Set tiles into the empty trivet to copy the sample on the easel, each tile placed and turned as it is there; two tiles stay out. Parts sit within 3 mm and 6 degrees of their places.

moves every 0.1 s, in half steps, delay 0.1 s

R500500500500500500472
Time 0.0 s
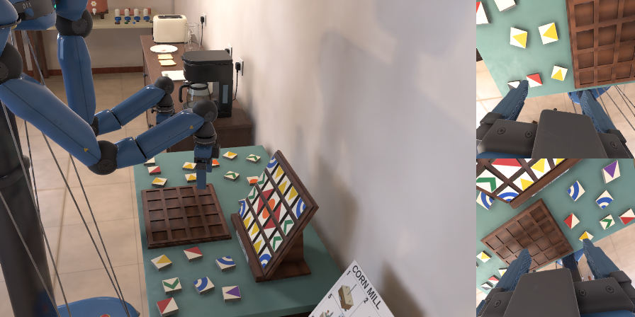C528 R477698577500600500486500401094e407663548 L435715675500600500486500401094e371681634

R492502495501500497500
R481506484502500493500
R466510473503500490500
R451512461505500490500
R439516453505500490500
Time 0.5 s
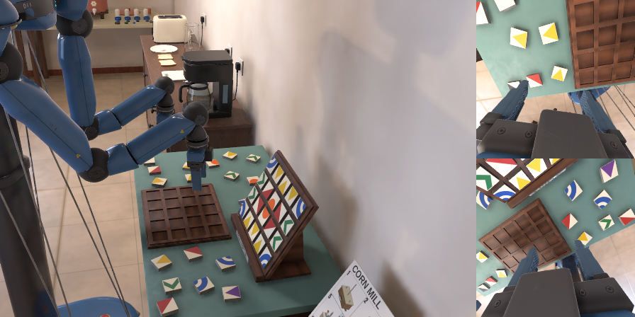C528 R470700572507600502486503401066e397671543 L435716675500600500486500401094e371681634

R430518448503500490500
R425518445502500493500
R423518444500500496500
R420518443
R418518444498500501500
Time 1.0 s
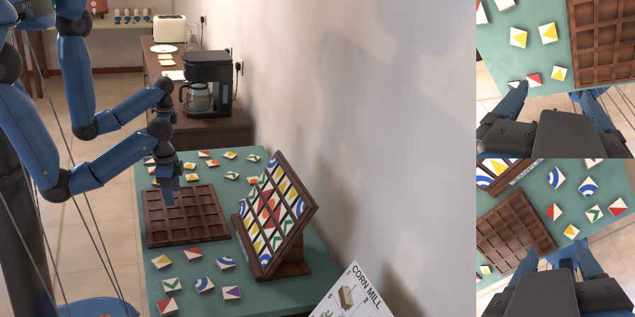C528 R449705557513599504487506401066e372680533 L435715675500600500486500401094e371681634

R419518446497500503500
R417518447498500505500
R415518447497500508500
R413516448495500508500
R414516450495500510500
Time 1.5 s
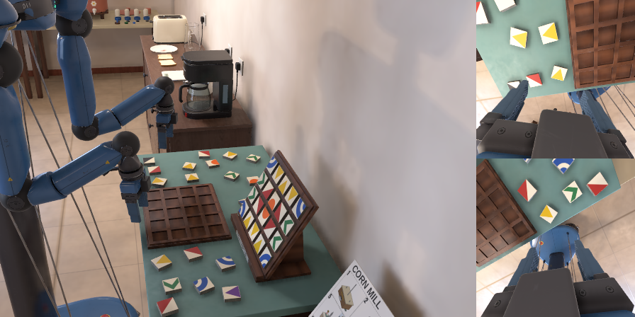C528 R426709542509600502487503401066e349681526 L435715675500600500486500401094e371681634

R412516451498500511500
R410516451498500511500
R412516451497500510500
R418516450
R424516453
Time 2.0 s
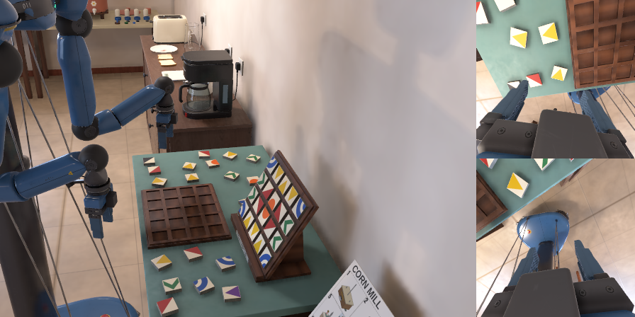C528 R402714528500600501487501401066e325675528 L435715675500600500486500401094e371681634

R437512460
R454508471
R474506482
R491504493
hold
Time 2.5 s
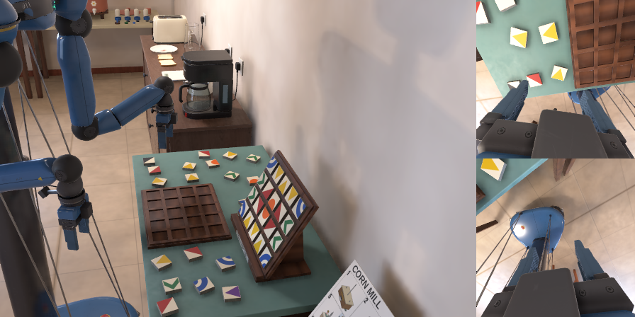C528 R391716521500600500487500401066e314670536 L435715675500600500486500401094e371681634

hold
hold
B500502497
B500507488
B500515476
